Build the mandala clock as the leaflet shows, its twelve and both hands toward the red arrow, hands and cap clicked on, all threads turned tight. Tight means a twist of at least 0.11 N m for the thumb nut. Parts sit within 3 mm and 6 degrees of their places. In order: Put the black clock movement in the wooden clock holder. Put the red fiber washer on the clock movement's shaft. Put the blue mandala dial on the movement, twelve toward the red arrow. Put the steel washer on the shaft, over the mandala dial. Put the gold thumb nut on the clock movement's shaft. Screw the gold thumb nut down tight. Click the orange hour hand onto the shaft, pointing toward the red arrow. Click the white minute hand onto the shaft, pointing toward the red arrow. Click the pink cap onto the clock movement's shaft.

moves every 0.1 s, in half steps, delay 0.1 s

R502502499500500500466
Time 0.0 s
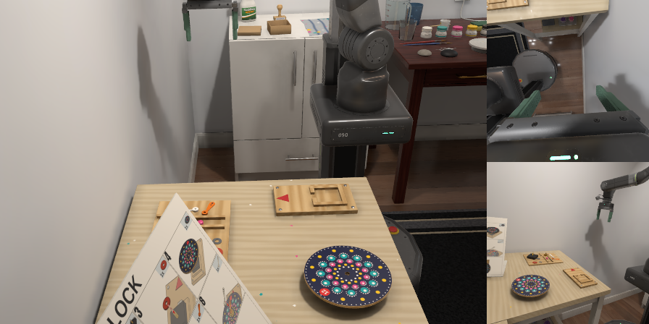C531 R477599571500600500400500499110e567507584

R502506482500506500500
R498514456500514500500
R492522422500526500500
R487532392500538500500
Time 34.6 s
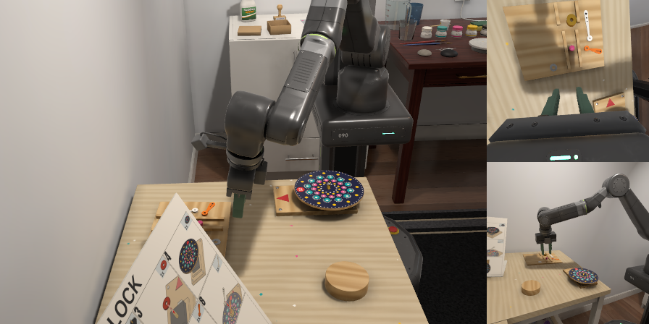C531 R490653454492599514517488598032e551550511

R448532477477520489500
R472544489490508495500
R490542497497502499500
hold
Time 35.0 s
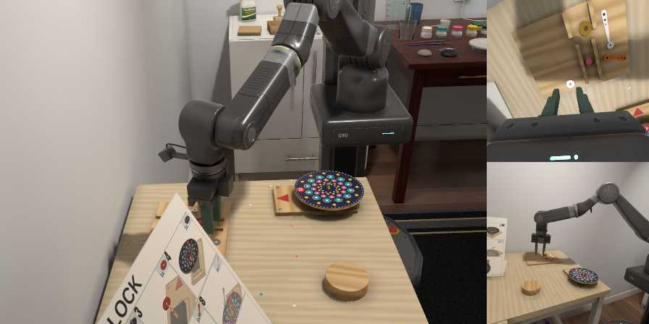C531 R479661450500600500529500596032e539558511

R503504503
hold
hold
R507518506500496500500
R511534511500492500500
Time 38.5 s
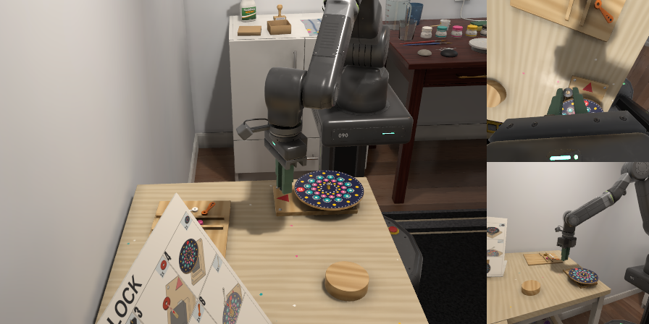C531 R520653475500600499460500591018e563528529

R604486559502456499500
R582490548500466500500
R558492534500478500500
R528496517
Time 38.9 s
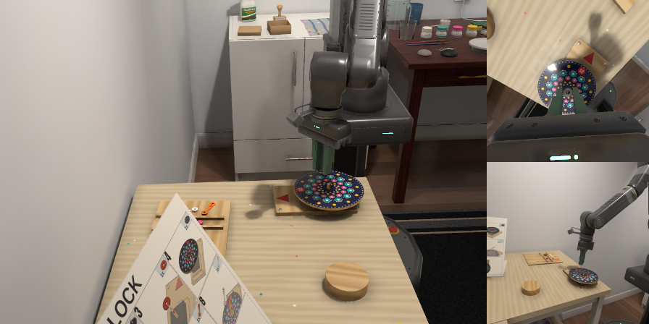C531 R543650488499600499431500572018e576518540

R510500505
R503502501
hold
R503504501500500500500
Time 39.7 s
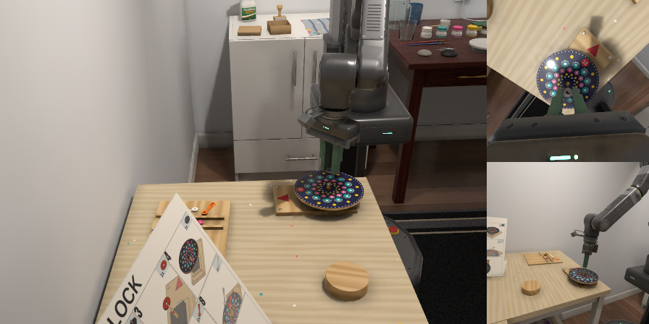C531 R545654489500600500429500571018e575521536

R503532503
R503532503
R503532501
R503528501
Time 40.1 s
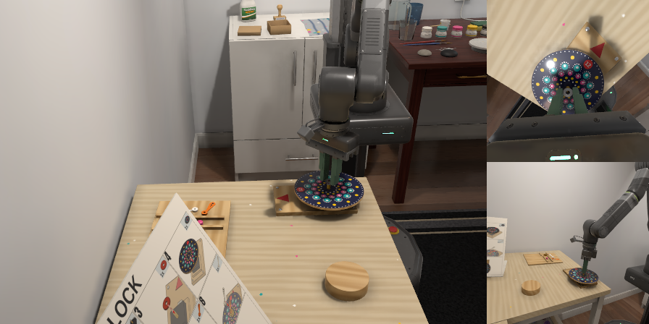C531 R545660489500600500429500571018e574523532

R503516501
R503506501
hold
hold
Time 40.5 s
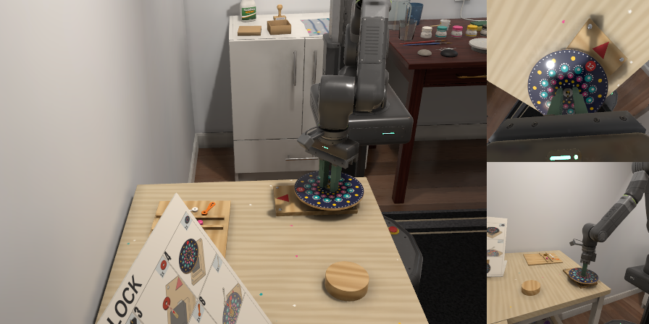C531 R545664489500600500429500571018e574525529

R503500501500500500514
hold
hold
hold
R503488501
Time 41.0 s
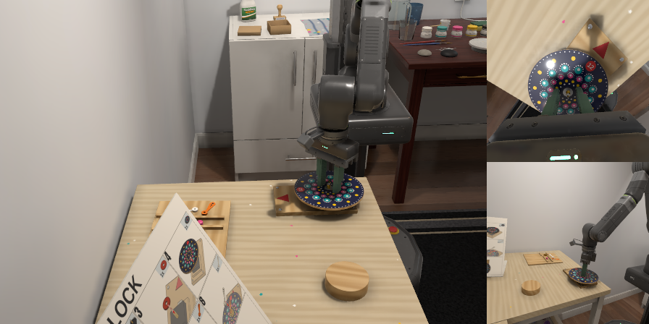C531 R545664489500600500429500571032e574525529

R503464501
R494446500
R478442498
R452460490500494500505
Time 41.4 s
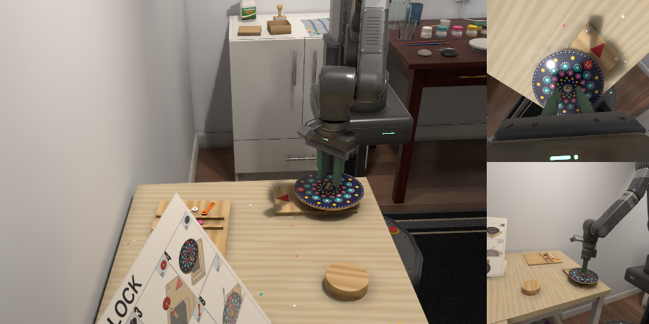C531 R544657489500600500429500571032e574522534

R421488483500486500500
R395508476501480502500
R379516473501476502500
R374516472500474500500
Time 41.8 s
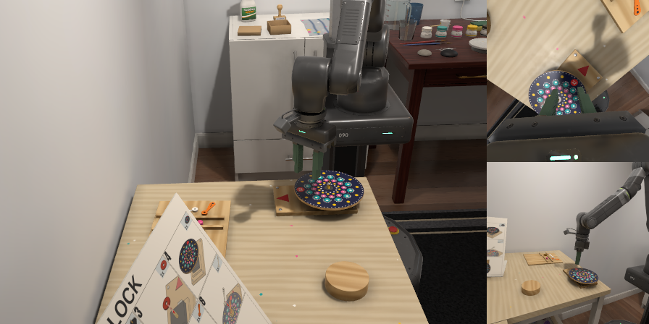C531 R528652485500600500423500564037e567523534

R374516472500474500500
R374516472501474502500
R374516472499472503500
R374516472498472501500
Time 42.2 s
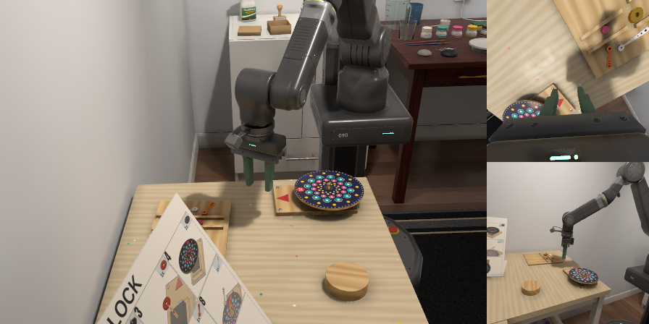C531 R497656478500600501411500546037e547536526

R374516472498474501500
R375516474501476502500
R377514474501478502500
R395512477499482503500
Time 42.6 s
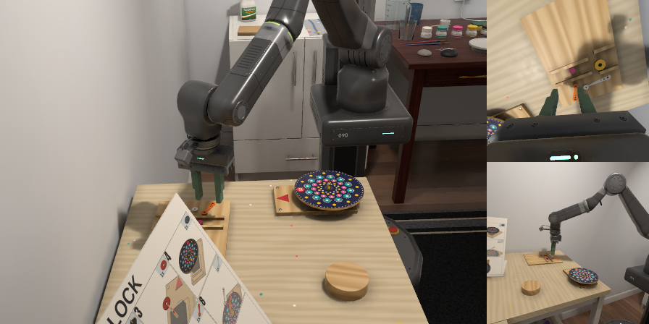C531 R473659472501600500405501530037e535548523

R423510484499488503500
R459506492498494501500
R484502497
hold
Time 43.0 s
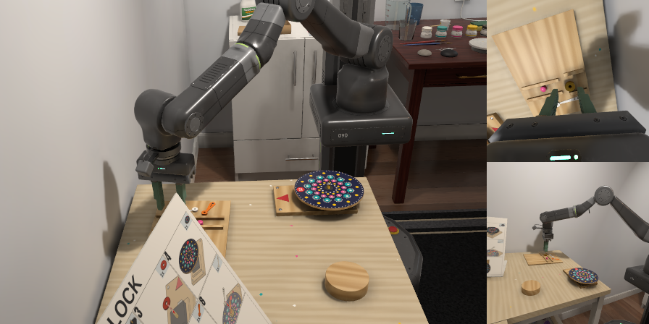C531 R455661468501600500402500521037e525561520

R505500502501500502500
hold
hold
R503516503500498500500
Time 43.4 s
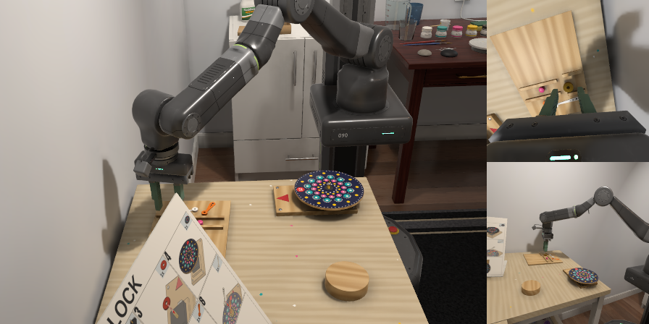C531 R455661468500600500402500521037e525561520

R505532507
R505538507500498500500
R502530506
R503524503
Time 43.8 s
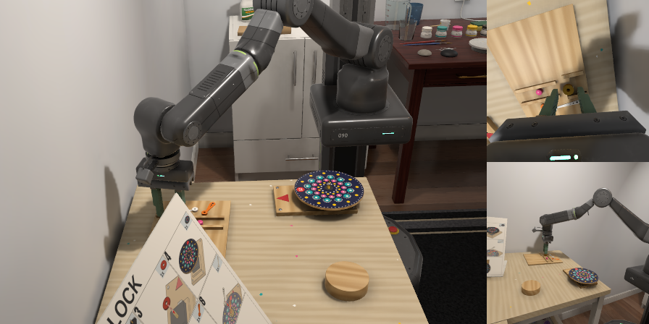C531 R455666469500600500402500519037e524563519

R503520503
R503512503
hold
hold
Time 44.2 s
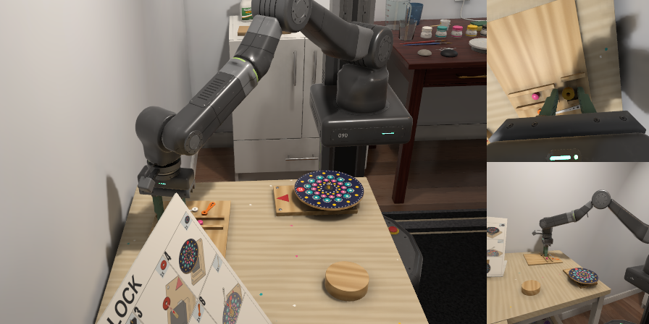C531 R455671469500600500402500519037e523565518

R503500501498500501482
hold
hold
hold
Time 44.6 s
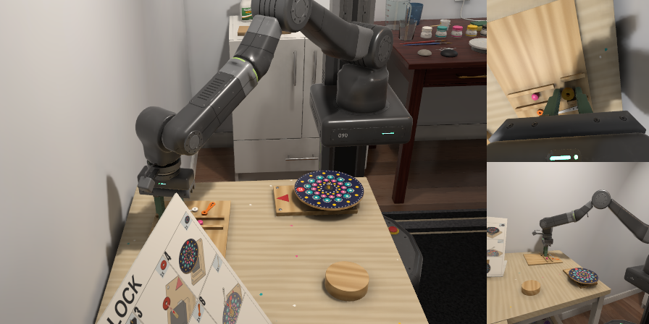C531 R455671469500600500402500519024e523565518

hold
hold
R503500503500500500495
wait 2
R505470502
R510444503
R528434507
R547448512500494500500
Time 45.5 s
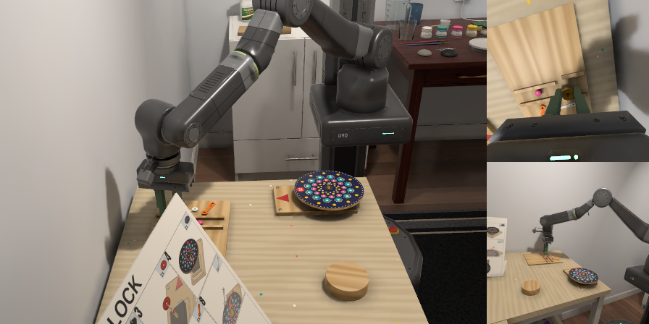C531 R456665469500600499402500519023e524561520

R566464516500458500500
R578482520502420499500
R596490522500400500500
R608490526500394500500
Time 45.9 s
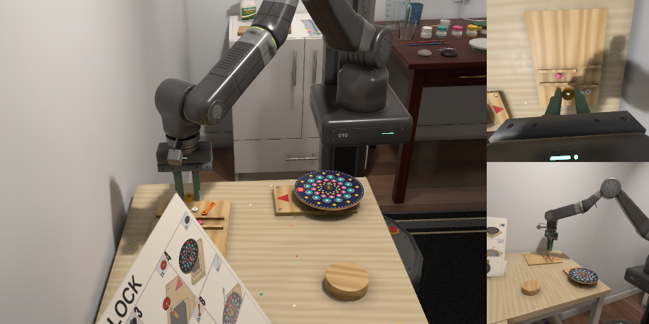C531 R468657472500600500401500489023e533549523

R612488526500394500500
R608488526500394500500
R603490525500394500500
R603490525500394500500
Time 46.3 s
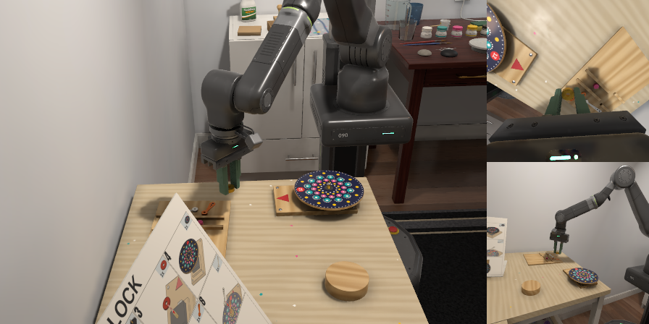C531 R491655477500600499437500422023e546536527

R603490525500394500500
R603490525500394500500
R606490526502394499500
R610488525502396499500
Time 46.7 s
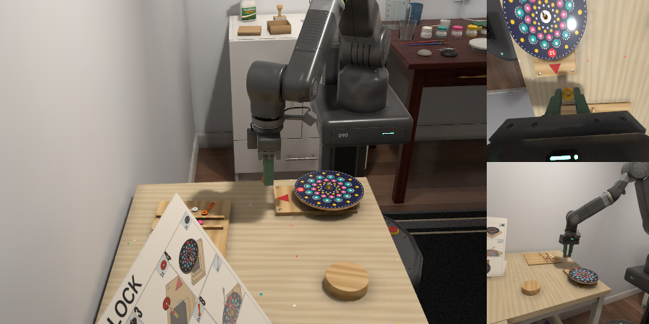C531 R512652482500600499510499401023e558527532

R617488527500396500500
R617488527500402500500
R598492523500424500500
R570494516499448498500
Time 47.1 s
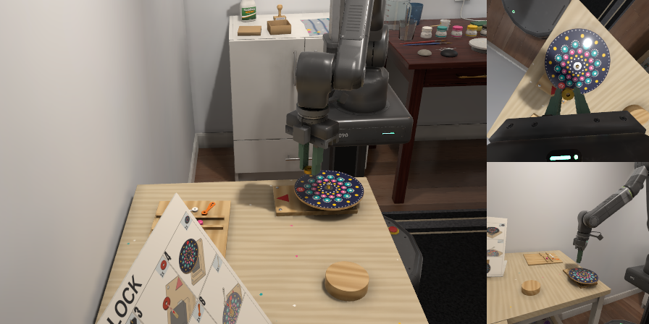C531 R536650487499600500576500435023e572520538

R538498509499474498500
hold
R503502503502500499500
hold
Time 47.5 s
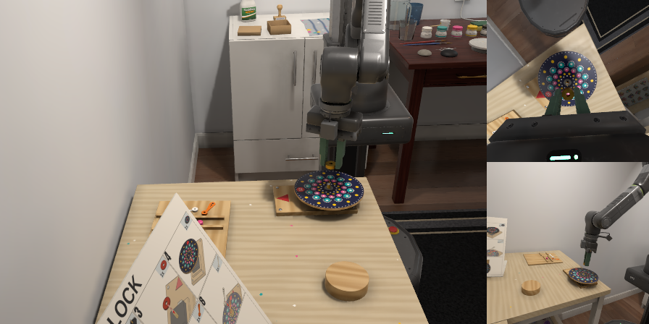C531 R545649489500600500589500455023e576518541

hold
R501522502
R501542502
R501548502
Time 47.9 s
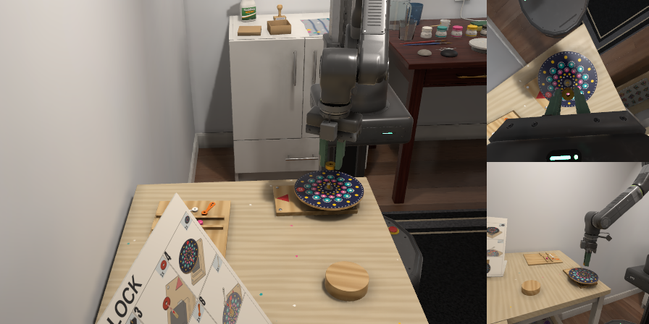C531 R545650490500600500589500455023e576519539

R503542501
R503538501
R503534501
R503520503
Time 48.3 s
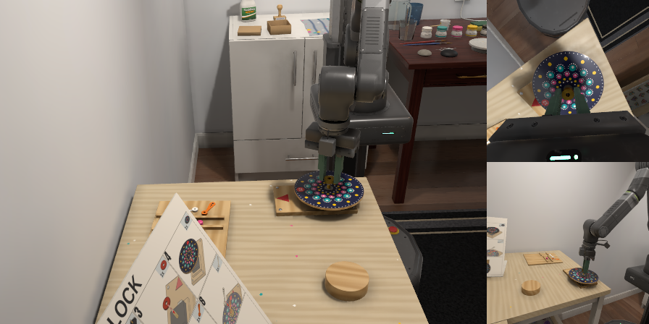C531 R545660489500600500589500455023e574523532

R503506501
hold
hold
R503502501500550500500
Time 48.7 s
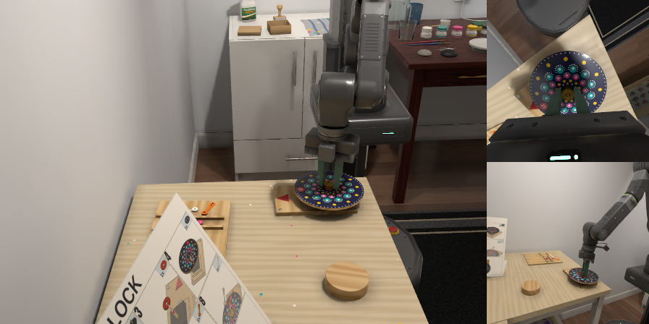C531 R545662489500600500589500455023e574524530

R504502500500598500500
R504502500500618500500
R504502499500620500500
R504502499500622500500
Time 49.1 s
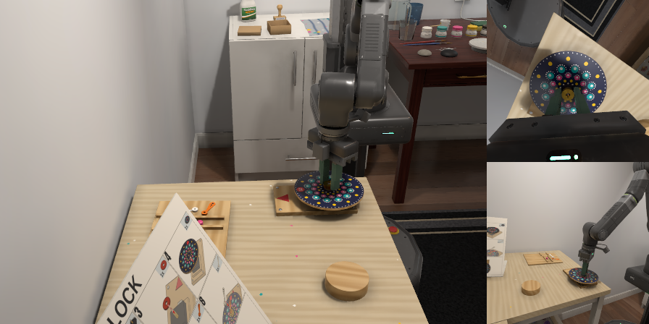C531 R545662489501600500541500409023e574525530

R504502499501622502500
R502502499501622502500
R502502499500622500500
R502502499500620500500
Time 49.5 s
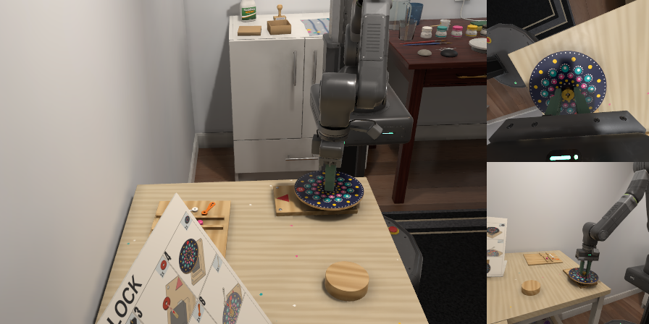C531 R545662489500600500465500406023e574525530

R500502500500620500500
R500502500500622500500
R501502502500622500500
R501502502500622500500
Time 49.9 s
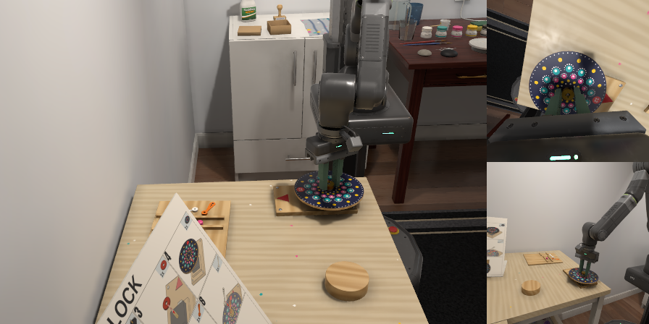C531 R545662488500600500405500468023e574525530

R501502502500622500500
R501502502500620500500
R501502504500620500500
R501502504500622500500
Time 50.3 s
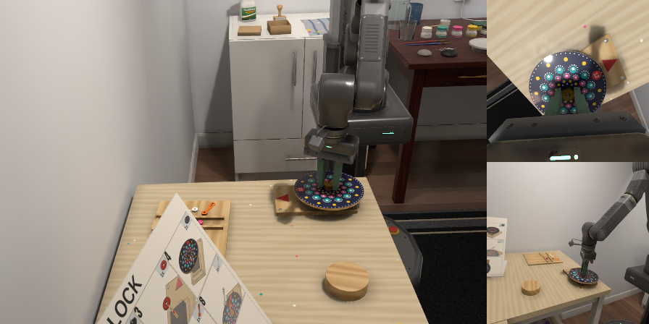C531 R544662488500600500415500553023e574525530

R501502504500622500500
R501502504500622500500
R501502504500620500500
R504502505500620500500
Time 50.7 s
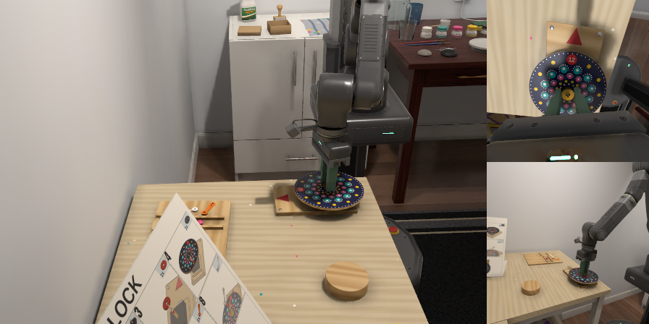C531 R544662489500600500489500599023e573525530

R504502505500622500500
R504502505500622500500
R503502503500622500500
R505502502500620500500
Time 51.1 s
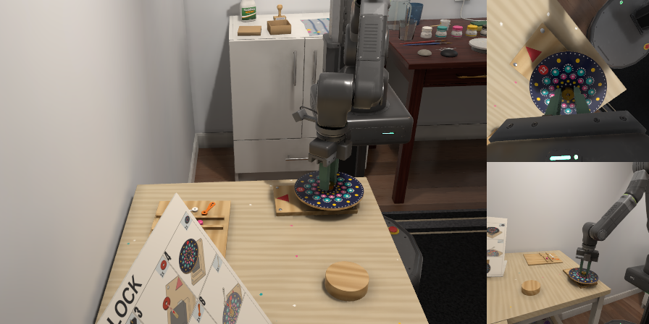C531 R544662489500600500570500572023e573525530

R505502502500614500510
R505502502500576500500
R503502501500526500500
R503502501500460500500
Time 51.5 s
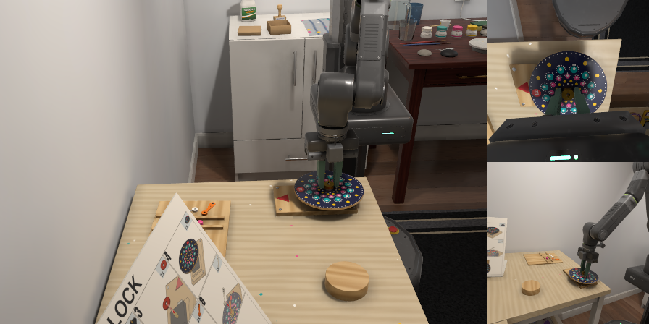C531 R545662490500600500600500504023e574525530

R501502502500408500500
R500502500500384500500
R500500500500378500500
R502500499500378500500
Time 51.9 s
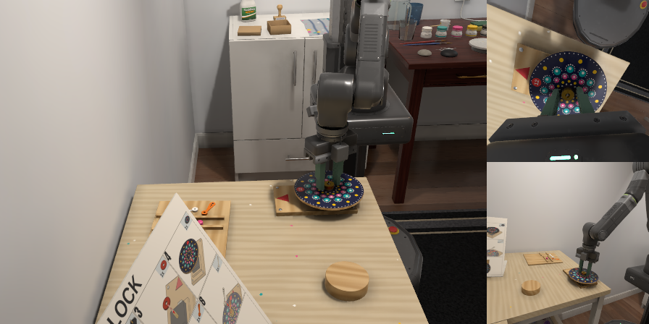C531 R544663489500600500584500554033e573525530

R502500499500378500500
R502502499500378500500
R502502499500378500500
R504500500500380500500
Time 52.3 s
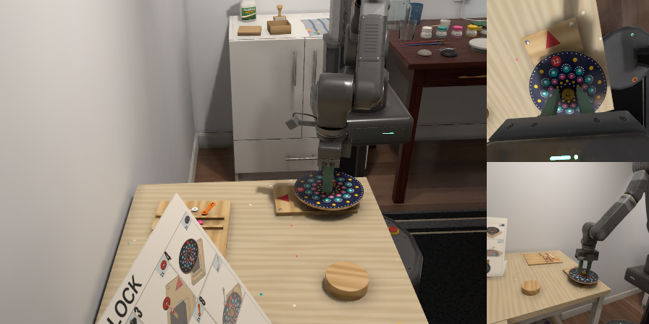C531 R544663489500600500500500600033e573525530

R504500500500380500500
R504500500498378501500
R504502500498378501500
R505502502500378500500
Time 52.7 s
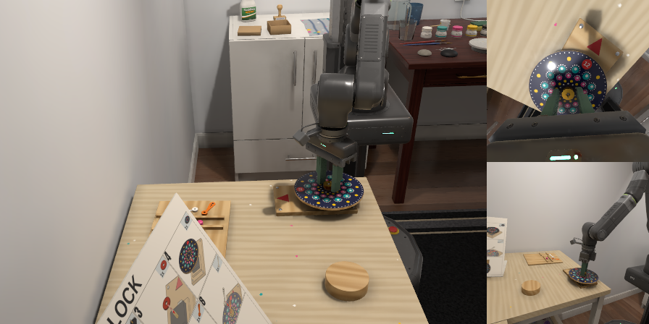C531 R544663489500600500430500571033e574525530

R503502501501378502500
R503500501501380502500
R503500503500380500500
R503500503500378500500
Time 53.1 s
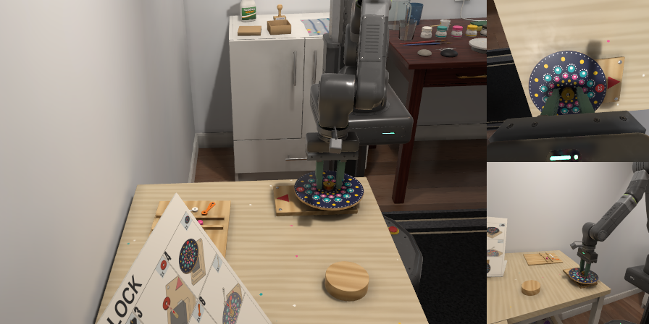C531 R545663489500600500401500490033e574525530

R503502503500378500500
R503502503500378500500
R503502501500380500500
R503500501500380500500
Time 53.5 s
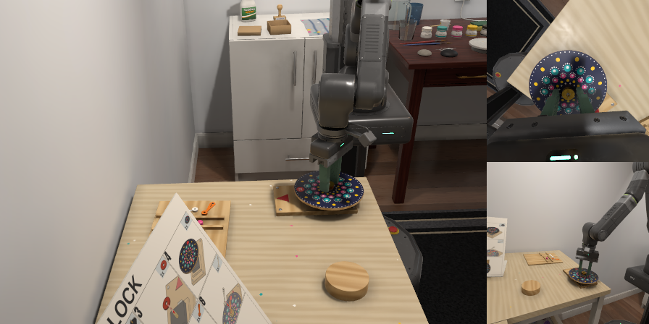C531 R545663489500600500446500416033e574525530

R503500501500378500500
R501500502498378501500
R501502502498378501500
R503502503500378500500
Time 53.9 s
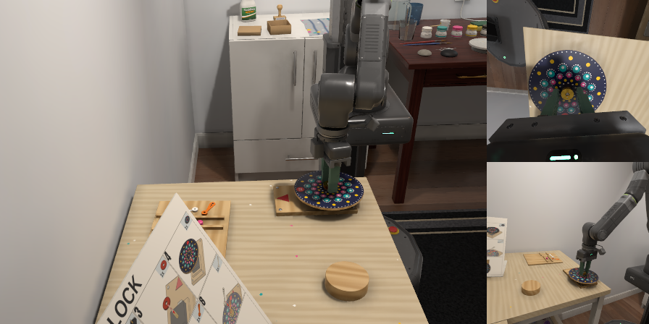C531 R545663489500600500531500405033e574525530

R503500501500386500485
R503500501500426500500
R501500502500470500500
hold
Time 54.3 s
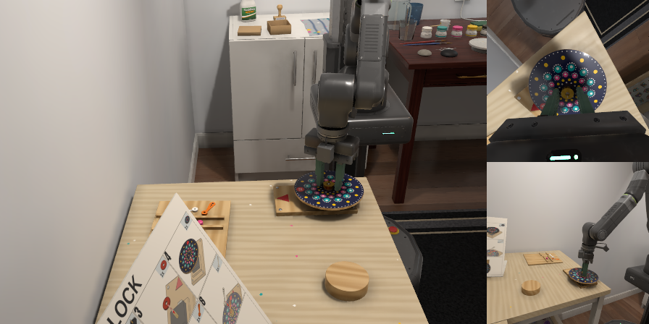C531 R545663489500600500588500452033e574525530

hold
hold
hold
hold
R503502503500550500500
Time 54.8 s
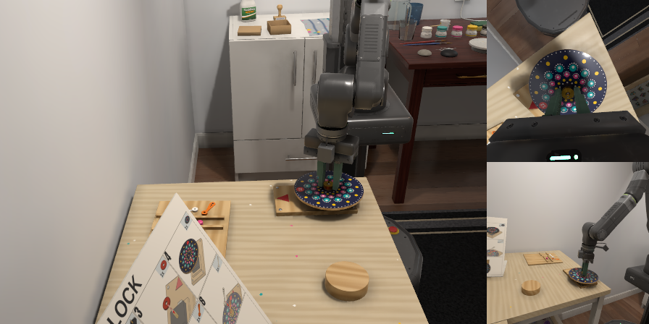C531 R545663489501600500589500454023e574525530

R503502501500598500500
R503502501501618502500
R503502501501620502500
R503502501500622500500
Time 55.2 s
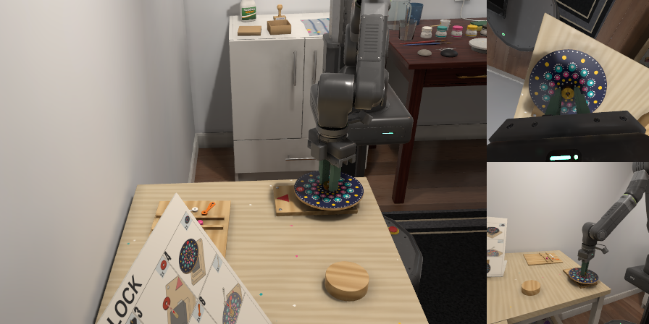C531 R545663489500600500541500409023e574525530

R503502501500622500500
R503502501500622500500
R504502500500622500500
R503502501500622500500
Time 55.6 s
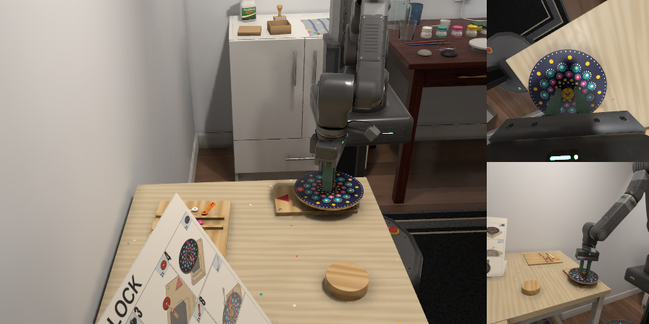C531 R545663489500600500454500411023e574525530

R503502501500620500500
R503502501500620500500
R503502501500622500500
R503502501500622500500
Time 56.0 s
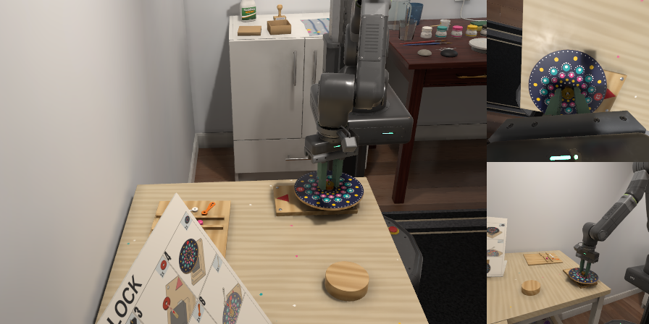C531 R545663489500600500402500479023e574525530

R503502501500622500500
R503502501500622500500
R503502501500622500500
R503502501500622500500
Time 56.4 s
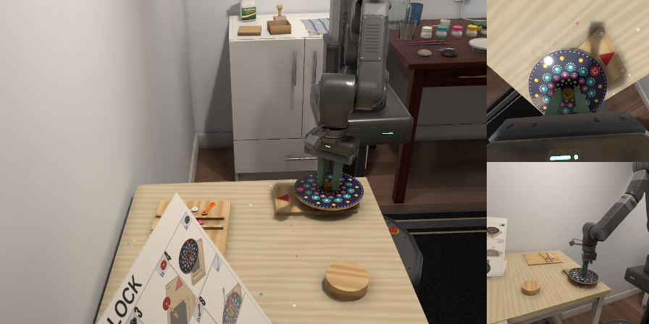C531 R545663489500600500422500563023e574525530

R503502501500620500500
R503502501500620500500
R503502501500622500500
R503502501500622500500
